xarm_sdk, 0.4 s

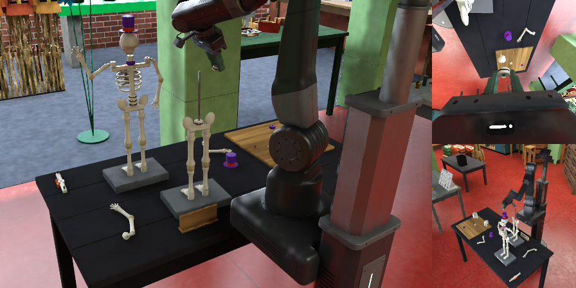R 460 -20 440, 13 -47 -88, 99 4 12, 26. Base. Camera -631 731 814, 74 -51 -44, -56 -83 3
arm.set_servo_cartesian([459.9, -20.2, 440.4, 172.0, 27.8, 88.8])
arm.set_gripper_position(197)
base.move(0.0, 0.0, 0.0)

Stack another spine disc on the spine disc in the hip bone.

arm.set_servo_cartesian([416.3, 57.8, 486.1, 176.7, 33.7, 95.6])
arm.set_gripper_position(6)
base.move(0.0, 0.1, 0.0)
